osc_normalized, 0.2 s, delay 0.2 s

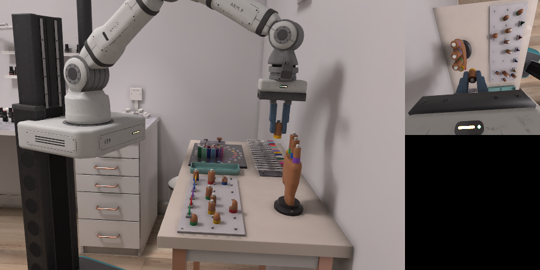R 704 -35 193, -1 0 -100, -93 -36 1, 17. Base. Camera 872 -884 361, -39 89 -22, 91 41 3

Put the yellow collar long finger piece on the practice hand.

[0.000, 0.000, 0.000, 0.000, 0.000, 0.000, 0.99, 0.000, 0.000, 0.000]
